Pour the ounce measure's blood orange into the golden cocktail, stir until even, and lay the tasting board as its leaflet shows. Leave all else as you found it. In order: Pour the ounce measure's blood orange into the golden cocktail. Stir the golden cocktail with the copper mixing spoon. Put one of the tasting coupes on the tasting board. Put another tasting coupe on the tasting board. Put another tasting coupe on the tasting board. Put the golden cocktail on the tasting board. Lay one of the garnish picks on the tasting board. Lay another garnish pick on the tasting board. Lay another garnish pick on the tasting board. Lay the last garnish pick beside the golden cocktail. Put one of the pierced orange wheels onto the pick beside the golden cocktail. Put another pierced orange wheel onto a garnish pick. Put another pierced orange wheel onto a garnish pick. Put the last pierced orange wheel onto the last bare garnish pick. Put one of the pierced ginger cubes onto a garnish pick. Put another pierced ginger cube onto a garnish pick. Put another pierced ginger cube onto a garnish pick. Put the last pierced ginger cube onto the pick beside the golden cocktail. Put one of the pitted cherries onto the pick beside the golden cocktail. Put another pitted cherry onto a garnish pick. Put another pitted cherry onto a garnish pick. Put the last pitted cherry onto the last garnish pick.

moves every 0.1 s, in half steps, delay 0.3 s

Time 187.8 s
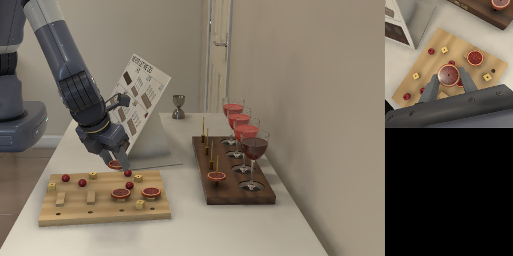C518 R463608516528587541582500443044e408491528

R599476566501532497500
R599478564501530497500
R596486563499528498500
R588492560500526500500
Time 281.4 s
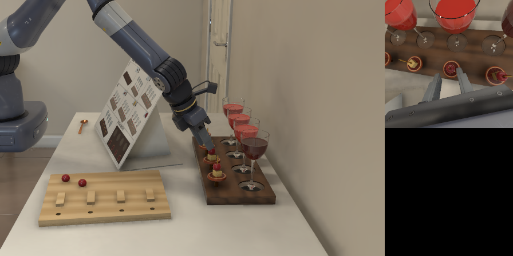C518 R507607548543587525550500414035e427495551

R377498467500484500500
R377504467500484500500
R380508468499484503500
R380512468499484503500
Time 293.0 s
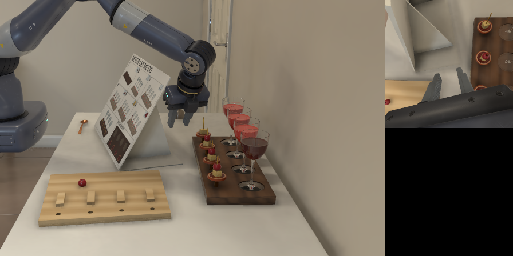C518 R489597557473587542584500554036e434504552

R455490468498444501500
R457492468498444501500
R454494466498444501500
R456494466500444500500
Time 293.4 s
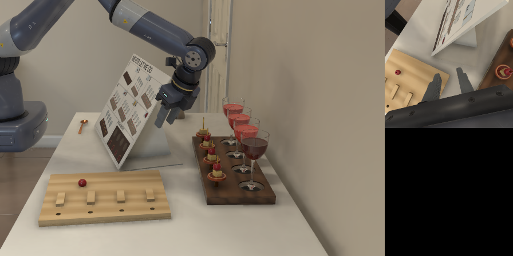C518 R480595550459587528555499584036e433502553

R457494468500444500500
R457496468498444501500
R459498467498446501500
R460500469500446500500
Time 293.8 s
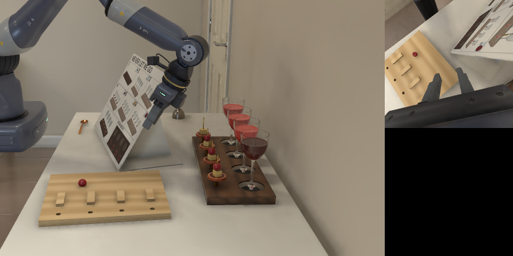C518 R470594543451587508515499599036e430498555

R460502469500444500500
R460502469498444501500
R460504471497444499500
R460506471499444498500
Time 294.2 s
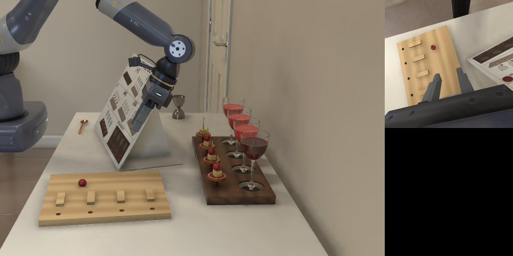C518 R462594536452587488474499597036e425492558

R461508472500446500500
R464512474500446500500
R464514475500446500500
R465516477498444501500
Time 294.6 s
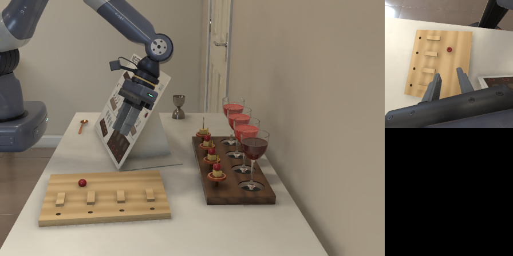C518 R453596529461587469437500577036e418485560

R466518479497444499500
R467522483499446498500
R467526483500446500500
R473528485500446500500
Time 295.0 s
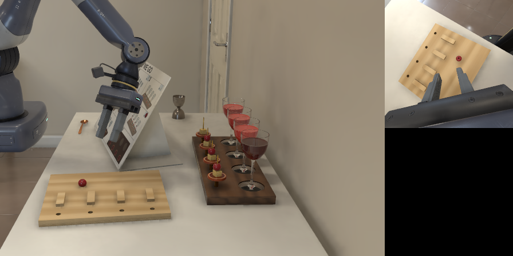C518 R446600525477586455411500545036e411480561

R474530489500444500500
R475530491500446500500
R476534494499452498500
R477536496499458498500
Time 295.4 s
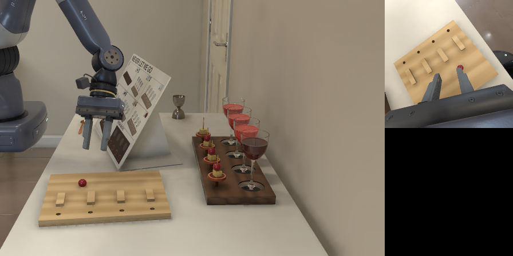C518 R440606521497587450400500504036e408478560

R478538500500466500500
R481536501500474500500
R486530501500484500500
R490522502
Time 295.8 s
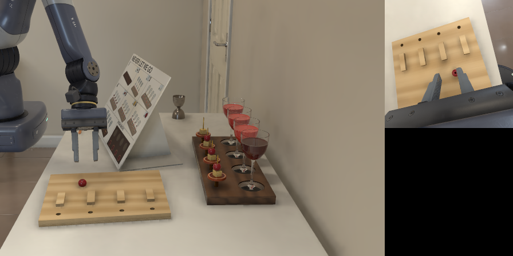C518 R435614521514587452404500473036e410481555

R496510500500498500500
R497502499
hold
hold
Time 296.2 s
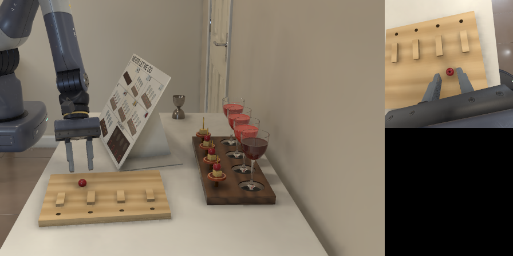C518 R433619521517587453406500466036e414484552

hold
hold
R500500500
R501500502
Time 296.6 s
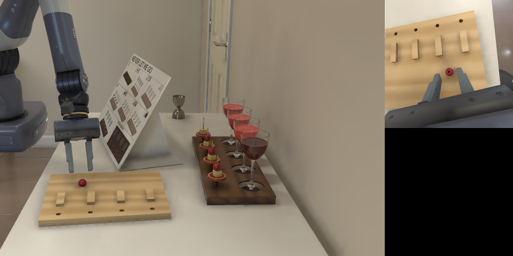C518 R433619521517587453406500466036e414484552

hold
R500500500
hold
hold
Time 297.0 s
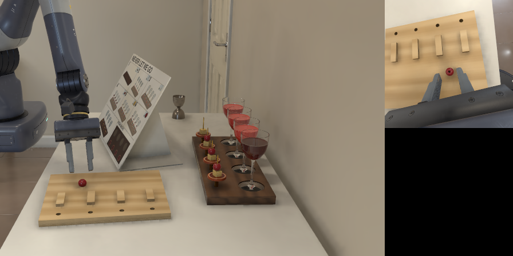C518 R433619521517587453406500466036e414484552

R502506493
R503512486
R503522486
R502528488
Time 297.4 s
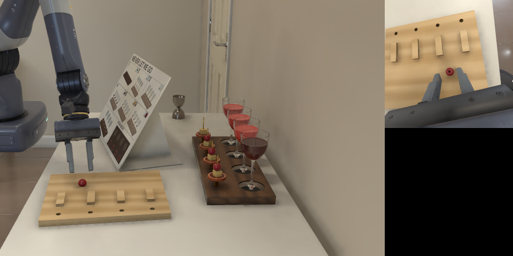C518 R433620521517587453406500466036e415485551

R500526494
R499518498
R500508500
hold
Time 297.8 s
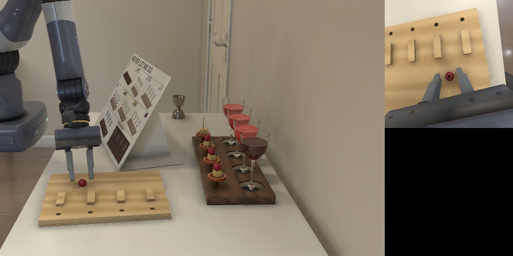C518 R434625518517587453406500466036e420490547

hold
R498500501498500501477
hold
hold
